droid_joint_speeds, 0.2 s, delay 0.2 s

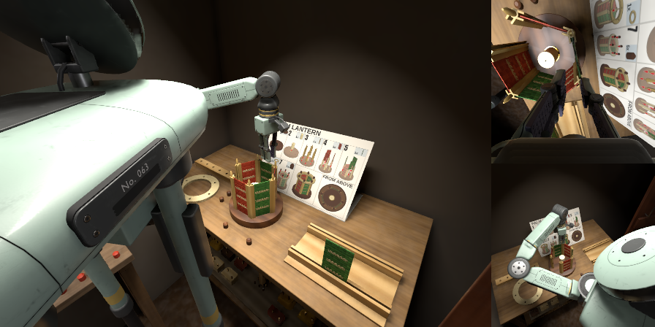R joints -24 107 69 112 66 102 39, 558 -244 233, 1 -1 -100, 73 -69 1, 22. Torso joints 612. Base. Camera -148 -327 631, 83 21 -52, 20 -98 -7

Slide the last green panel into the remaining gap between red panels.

[0.54, -0.09, -0.07, 0.16, 0.03, 0.03, 1.16, 0.82, 0.001, 0.000, 0.000, 0.00]
